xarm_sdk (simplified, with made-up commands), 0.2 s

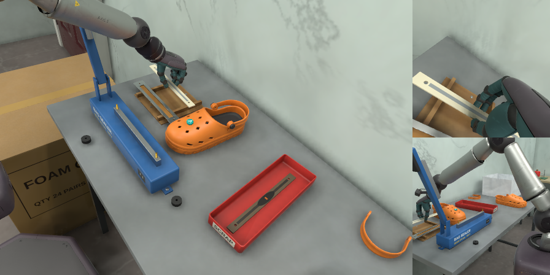R 683 17 876, 3 0 -100, 99 -17 3, 17, tips 15 29 124, 24 60 126, 7 61 125, -9 41 58, -20 38 56. Camera 144 -644 1468, 54 47 -70, 73 -68 9
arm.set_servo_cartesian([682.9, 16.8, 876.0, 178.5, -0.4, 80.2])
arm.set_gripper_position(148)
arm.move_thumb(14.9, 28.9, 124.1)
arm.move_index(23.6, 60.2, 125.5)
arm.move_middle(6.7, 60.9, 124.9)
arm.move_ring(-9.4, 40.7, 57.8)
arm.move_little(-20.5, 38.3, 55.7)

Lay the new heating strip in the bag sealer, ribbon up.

arm.set_servo_cartesian([659.3, 3.0, 919.6, 178.6, -0.4, 80.4])
arm.set_gripper_position(18)
arm.move_thumb(17.0, 49.4, 117.4)
arm.move_index(21.8, 49.4, 121.8)
arm.move_middle(6.1, 52.6, 121.2)
arm.move_ring(-9.9, 40.5, 58.1)
arm.move_little(-19.9, 38.3, 56.1)
